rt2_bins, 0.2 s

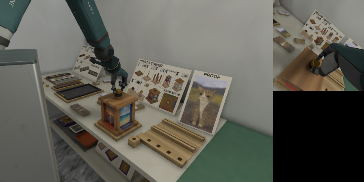R 310 -428 209, 9 4 -99, 34 -94 -1, 18, tips 16 23 124, 15 69 125, 6 43 72. Base. Camera -406 -129 535, 80 -45 -39, -47 -88 5

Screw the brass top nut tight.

0 128 128 128 128 128 128 222 118 132 128 137 124 128 128 128 128 128 128 128
